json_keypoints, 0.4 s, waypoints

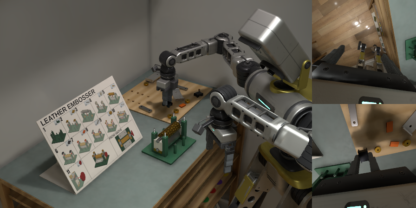R 299 -473 95, 0 0 -100, -80 -61 0, 27. L 369 165 264, 0 0 -100, 0 -100 0, 110. Base. Camera 862 1045 1045, -27 -81 -51, -95 32 -1
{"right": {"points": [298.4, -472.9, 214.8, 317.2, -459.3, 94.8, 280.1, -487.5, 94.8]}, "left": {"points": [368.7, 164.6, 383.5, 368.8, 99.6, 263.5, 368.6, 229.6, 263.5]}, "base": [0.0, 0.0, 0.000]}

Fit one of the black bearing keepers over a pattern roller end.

{"right": {"points": [309.7, -325.7, 285.7, 317.7, -319.6, 165.7, 301.5, -331.3, 165.7]}, "left": {"points": [368.5, 164.5, 383.5, 368.7, 99.4, 263.5, 368.5, 229.4, 263.5]}, "base": [-0.1, 0.0, 0.000]}
